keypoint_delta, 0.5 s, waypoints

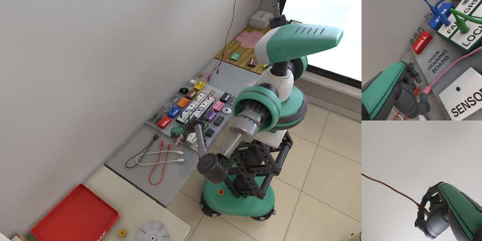R 336 415 1470, 7 26 96, -100 -2 8, 2, tips 18 34 106, 19 56 108, 7 45 63, -10 43 56, -22 42 51. L -9 1087 820, -13 97 -18, 78 -1 -63, 14, tips 17 -26 107, 17 -67 108, 7 -43 75, -10 -40 66, -21 -39 60. Base. Camera 1942, 0 75 67, 100 0 0

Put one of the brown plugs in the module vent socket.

R476638517515600439524604440t504515492i503485491m500500500r500499500l501499501 L500500500t500500500i500500500m500500500r500500500l500500500 B500500500
